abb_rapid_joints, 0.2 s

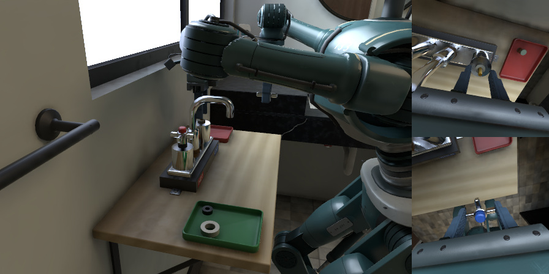R joints 109 37 -85 133 -68 91 -83, 275 -101 169, -1 0 -100, 0 -100 0, 57. L joints 100 9 -92 85 -80 90 -104, 446 -26 127, -1 0 -100, 1 -100 0, 36. Torso joints 343. Base. Camera 229 762 392, 23 -89 -38, -97 -26 1
T_ROB_R: MoveAbsJ [108.6,37.4,-85.2,133.3,-67.7,91.2,-83.4], vmax, fine, tool0;
T_ROB_R: g_MoveTo 56.9;
T_ROB_L: MoveAbsJ [99.8,9.3,-92.1,84.9,-79.6,90.5,-104.1], vmax, fine, tool0;
T_ROB_L: g_MoveTo 35.9;
Set_torso [343.3];
Set_base [0.0,0.0,0.0];

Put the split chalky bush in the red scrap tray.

T_ROB_R: g_MoveTo 45.8;
T_ROB_L: MoveAbsJ [98.4,9.4,-93.1,85.4,-80.9,89.1,-103.9], vmax, fine, tool0;
Set_base [0.2,0.0,0.0];
